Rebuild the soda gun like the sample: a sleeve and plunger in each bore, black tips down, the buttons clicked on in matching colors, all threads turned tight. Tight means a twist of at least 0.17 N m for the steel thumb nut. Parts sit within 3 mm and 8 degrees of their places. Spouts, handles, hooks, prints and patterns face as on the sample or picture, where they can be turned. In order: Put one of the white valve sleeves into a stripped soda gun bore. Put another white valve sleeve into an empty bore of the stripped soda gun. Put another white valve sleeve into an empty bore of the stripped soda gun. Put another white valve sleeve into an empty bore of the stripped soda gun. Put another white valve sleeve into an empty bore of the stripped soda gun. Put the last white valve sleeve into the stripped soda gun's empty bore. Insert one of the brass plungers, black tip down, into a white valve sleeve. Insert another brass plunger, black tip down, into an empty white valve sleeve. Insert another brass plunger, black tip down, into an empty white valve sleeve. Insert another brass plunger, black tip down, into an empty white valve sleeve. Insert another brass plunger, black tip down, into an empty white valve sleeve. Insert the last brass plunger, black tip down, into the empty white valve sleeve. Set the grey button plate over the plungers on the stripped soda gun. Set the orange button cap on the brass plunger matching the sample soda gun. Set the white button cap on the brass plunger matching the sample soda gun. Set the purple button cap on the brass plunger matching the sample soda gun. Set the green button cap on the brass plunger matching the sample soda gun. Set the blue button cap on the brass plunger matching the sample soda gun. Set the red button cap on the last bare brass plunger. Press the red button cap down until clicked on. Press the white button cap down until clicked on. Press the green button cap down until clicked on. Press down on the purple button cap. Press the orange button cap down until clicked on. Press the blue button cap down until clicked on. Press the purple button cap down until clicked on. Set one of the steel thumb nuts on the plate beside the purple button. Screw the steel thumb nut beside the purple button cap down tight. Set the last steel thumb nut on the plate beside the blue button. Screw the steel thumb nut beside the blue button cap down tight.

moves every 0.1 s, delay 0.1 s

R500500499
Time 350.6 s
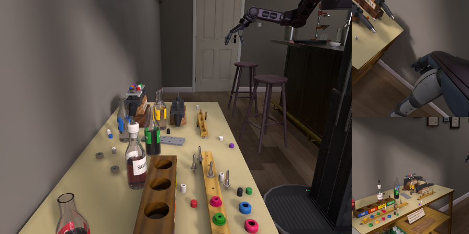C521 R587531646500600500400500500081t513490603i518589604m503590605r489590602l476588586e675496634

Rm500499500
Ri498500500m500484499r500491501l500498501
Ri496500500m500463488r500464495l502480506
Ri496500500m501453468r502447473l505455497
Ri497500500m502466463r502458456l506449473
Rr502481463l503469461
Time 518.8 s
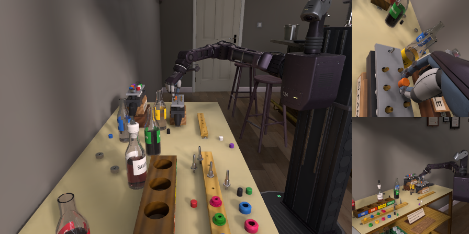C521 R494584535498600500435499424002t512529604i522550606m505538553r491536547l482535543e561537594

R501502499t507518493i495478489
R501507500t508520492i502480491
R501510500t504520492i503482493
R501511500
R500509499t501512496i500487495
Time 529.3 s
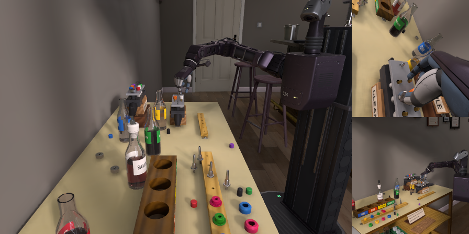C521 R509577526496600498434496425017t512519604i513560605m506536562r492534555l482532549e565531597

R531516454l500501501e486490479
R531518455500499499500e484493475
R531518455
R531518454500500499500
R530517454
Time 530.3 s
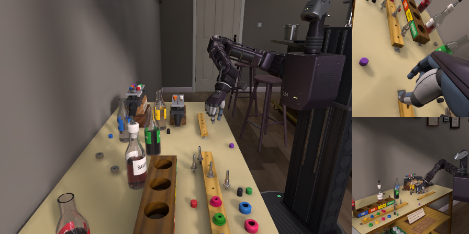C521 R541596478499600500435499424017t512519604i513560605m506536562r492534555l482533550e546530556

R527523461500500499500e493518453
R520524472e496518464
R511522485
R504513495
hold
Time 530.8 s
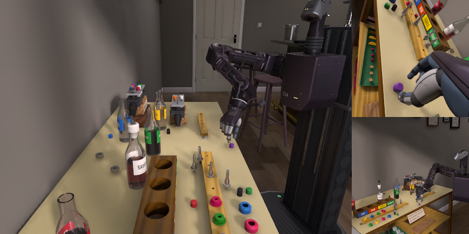C521 R551607463500600500434500424017t512519604i513560605m506536562r492534555l482533550e544538540

hold
hold
R500505500
R500510500
R500510500
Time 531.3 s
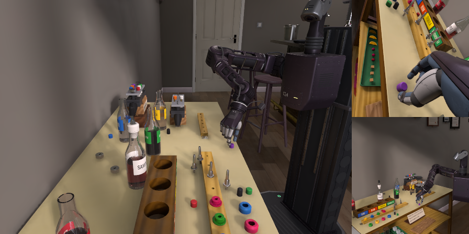C521 R550610463500600500435500424017t512519604i513560605m506536562r492534555l482533550e544540540

R501507500t500505500i500496500
hold
R501502499i500496500
Rt500504500i500496500
Ri500496500
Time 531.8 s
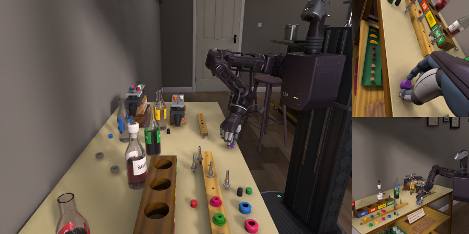C521 R550612463500600500435500424010t512524604i513556605m506536562r492534555l482533550e544542540

Rt500503500i500496500
Rt500504500i500496500
Rt500501500i500499500
Rt501504499i501496499m500500499
Rt501508497i502491497m500500498r500500498l500500498
Rt501511496i502489496m500500497l501500498
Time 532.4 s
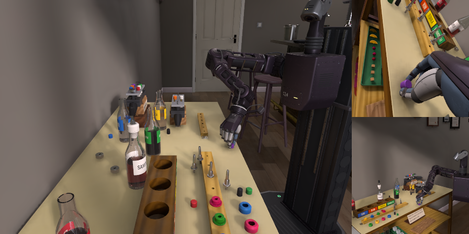C521 R550612463500600500435500424006t513527604i513553605m506536562r492534555l482533550e544542540

Rr500500497l501500498
Rt501511497i501489497m500500497l501500498
Rr500500498l500500498
Rm500500497r500500498l500500498
hold
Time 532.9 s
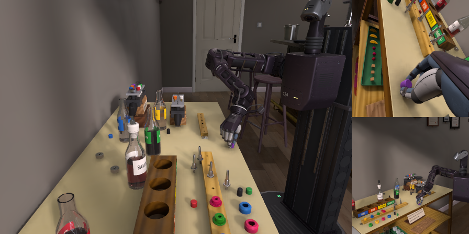C521 R550612463500600500435500424004t513527604i513552605m506537557r492533551l482533546e544542540

Ri502489496m500500497r500500498l500500498
R501498500
R501494500t501510497i502490497m500500498r500500498l500501498
R500489501t501510497m500501498r500501498
R494486509i501491497
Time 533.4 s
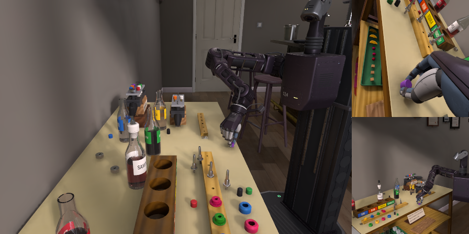C521 R550610464500600500434500424005t513527604i514552605m506537554r492534548l482534544e544540541

R486485520t501509497l500501499e502485524
R479483532r499501499e504482538
R473479539
R471477542
R470476543
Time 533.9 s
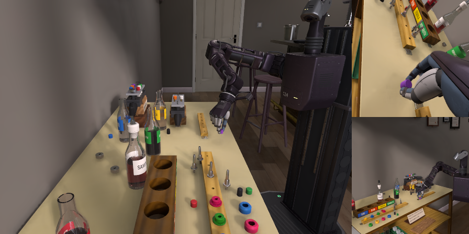C521 R538600481500600500435500424005t513527604i513552605m506538553r491535547l482535543e547532562

R471477542e517485545
R471477542e519487542
R471477542e520491538
R471477542e520496535
R470477542e519499532
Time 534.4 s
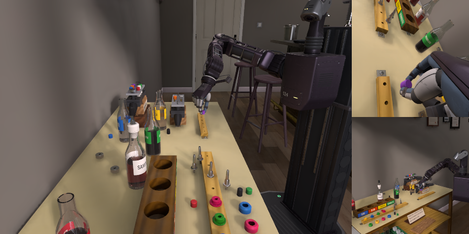C521 R522588504500600500434500425005t513527604i513552605m506538553r491535547l482535543e557526584

R470477543
R471477542
R471477542
R471477542
R471480542
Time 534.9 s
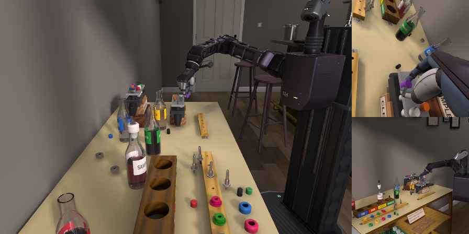C521 R506576527500600500434500424005t513527604i513552605m506538553r491535547l482535543e564529595

R471491542e503505506
R473504538
R483515524
R494520509
R500514501
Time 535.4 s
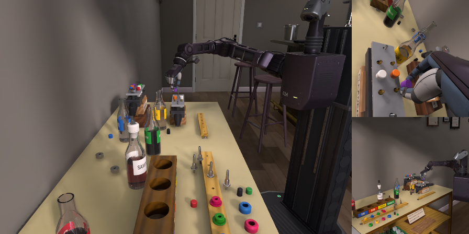C521 R495579543500600500435500424005t513527604i513552605m506538553r491535547l482535543e564534597

hold
hold
hold
R501502498499500501500t501511497i502490497r500501500
R502505498499500502500
R502506499
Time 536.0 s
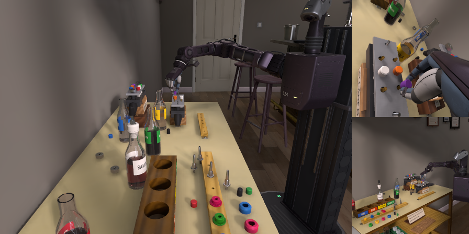C521 R495581542499600499435499424005t513527604i513552605m506538553r491535547l482535543e564535598

R501505500i501489496
R501506499
R501507499
R501505499
R501502499
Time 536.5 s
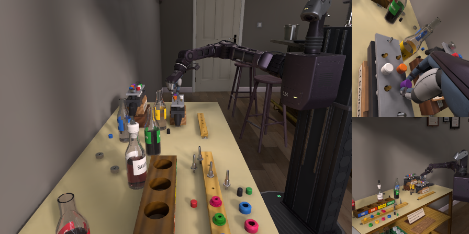C521 R495584542498600499435498424005t513527604i513551605m506538553r491536547l482535543e564536598

hold
R501501500500500500500
Rt501508498i501492498
R501500499t500503499i500497499
Rt500499500i500501500
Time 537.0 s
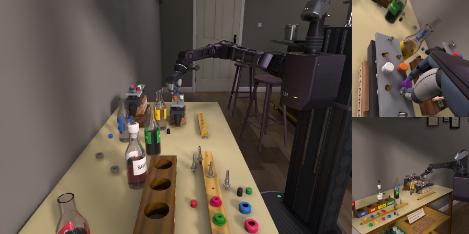C521 R495584542498600499434498424006t513527604i513552605m506538553r491536547l482535543e565536599

R501499499t500497500i500503500
Rt500496500i500504500
hold
Rt500497500m500499503r500500501l500500501
Ri500501500m500499506r500497503l500499503
R501494499i500501500m500499506r500499505l501498504
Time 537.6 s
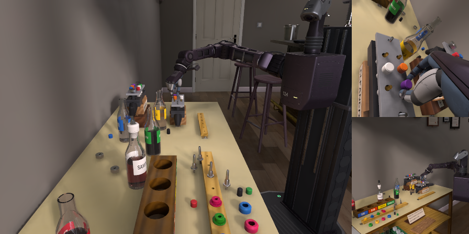C521 R495584542498600499435498424012t512522604i513556605m506537555r492535548l482535543e565536598

R503486498t500497500i500504500m499500505r500499503l500499504
R513475494m499500504r500500502
R525468489m500500502r500500502l500500502e512485507
R538472484500501500500m500500501
R544482482500501499500r500500502
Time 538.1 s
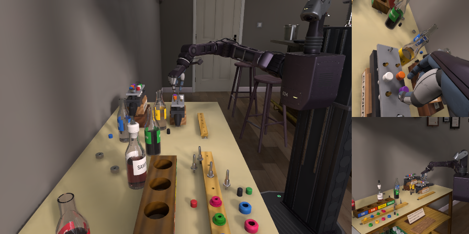C521 R502573539498600499434498425017t512519604i513560605m505536562r492534553l482533548e569531601

R529492488m500500501r500500502l500500501
R510497495
hold
Rl501500501
R501500499
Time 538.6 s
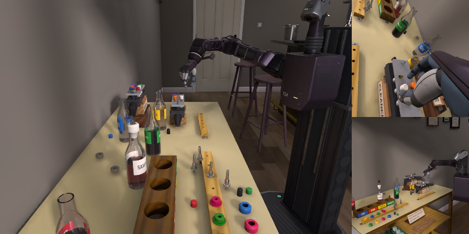C521 R512570535499600499434498425017t512519604i513561605m505536562r492534555l482533550e571531603

B500500505
B500500515
B500500526
B500500535
B500500545
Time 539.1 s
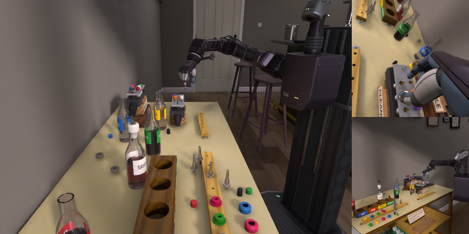C521 R511570528499600499438498421017t512519604i513561605m505536562r492534555l482533550e565531597

B500500553
B501500560
B501500566
B500500572
B500500576
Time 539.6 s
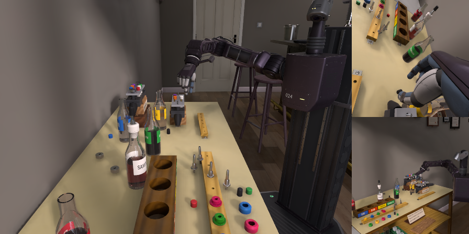C521 R511570497499600499457498410017t512519604i513561605m505536562r492534555l482533550e547531575

B500500577
B501501578
B501501579
B500500576
B500500574
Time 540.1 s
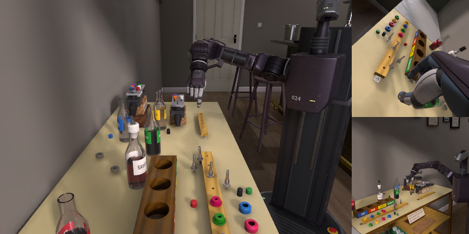C521 R522570456500600498486498401017t512519604i513561605m505536562r492534555l482533550e533531542

B500500568
B500500564
B500500556
B501500548
B501500538
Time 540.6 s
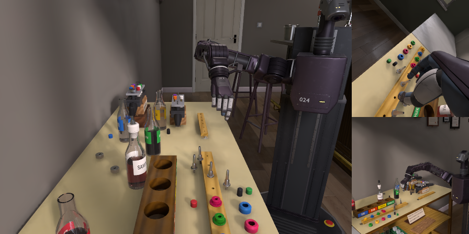C521 R539570428500600498510498400017t512519604i513561605m505536562r492534555l482533550e529531516

B500500530
B500500520
B500500509
hold
hold
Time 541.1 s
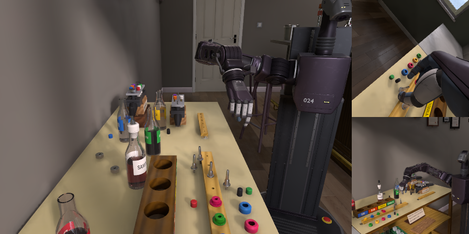C521 R546570419500600498518498402017t512519604i513561605m505536562r492534555l482533550e529531508

R502509493 B500500500
R503520484
R503531475501501500500
R504537470
R504541468
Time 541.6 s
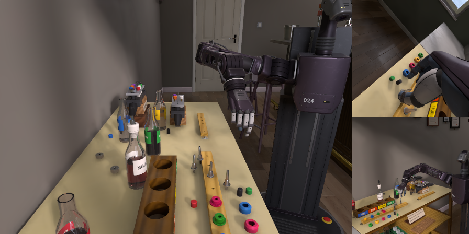C521 R546580411500600499517499401017t512519604i513561605m505536562r492534555l482533550e530532498

R504542468500501501500e507508463
R504544470e508511464
R503542474e508516468
R502536483500501500500e506516477
R502526492
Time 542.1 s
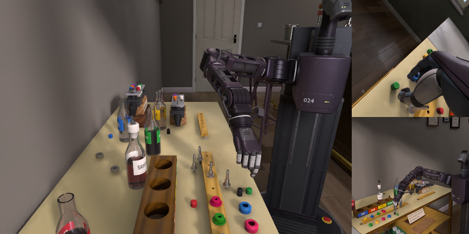C521 R548603396500600500516500401017t512519604i513561605m505536562r492534555l482533550e534539481

R502513497
R501504500
hold
hold
R501505500
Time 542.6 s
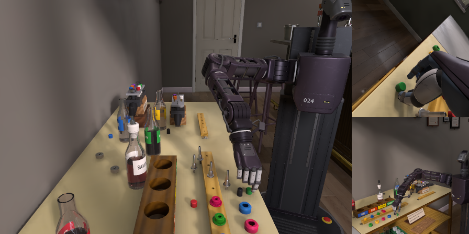C521 R548608395500600500515500401017t512519604i513561605m505536562r492534555l482533550e534541479

R501510500
R501509500
R501506500t500504500i500496500
R501504501
Rt500504500i500496500
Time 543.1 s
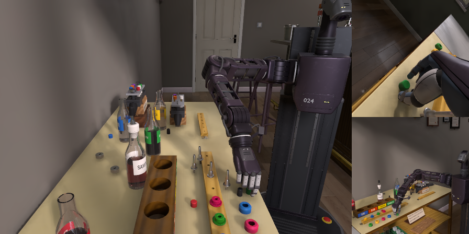C521 R548612394500600500515500401014t512521604i513559605m505536562r492534555l482533550e534543478

Rt500503500i500496500
Rt500503500i500496500
Rt500503500i500496500
Rt500503500i500496500
Rt500503500i500495500
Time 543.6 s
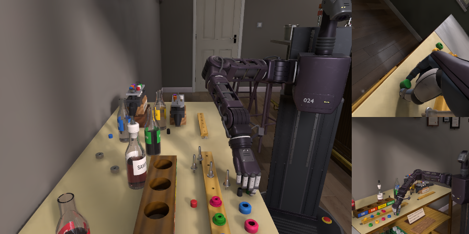C521 R548612395500600500515500401007t513525604i513553605m505536562r492534555l482533550e534543478

Rt500501499i500498499
Rt501506498i501494498m500500499r500500499l500500499
Rt501511497i502490497m500500497r500500497l500500498
Rt501511497i502490497
Rt501511497i502489496m500500497l501500498
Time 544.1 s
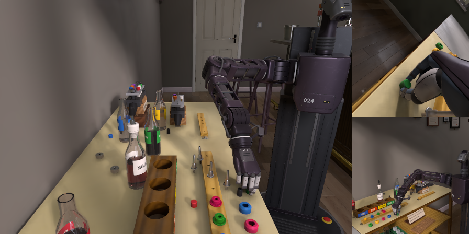C521 R548612395500600500515500401005t513527604i513551605m505536561r492534553l482533549e534543478

Rt501509498i501491497m500500497r500500498l501500498
Rt500505499i500495499r500500498
Rt500505499i500496499m500500497r500500498l500500498
Rr500501498
R501499500t501505499m500501499l500501499
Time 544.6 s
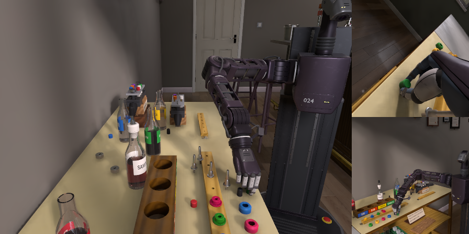C521 R548612395500600500515500401005t512526604i513552605m506536556r492534551l482533546e534543478

R501494500
R501486502t501504499i501496499
R497475510500501500500m500500501r500500501
R492466519500502500500t500504499i500496499e492485526
R490461523500502500500e492484530
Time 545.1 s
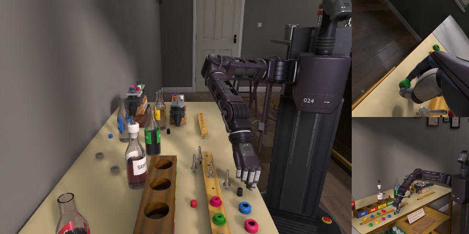C521 R547605397500600500514500401006t513526604i514552605m506537556r492535550l482534545e533539484

R491463522t500505499i500495499e494486528
R495477514500501500500t501506498i501494498r500500499
Rt501507498i501493498m500500499r500501499
R501499500t501506498i501494498l500500499
Rt500504499i501496499
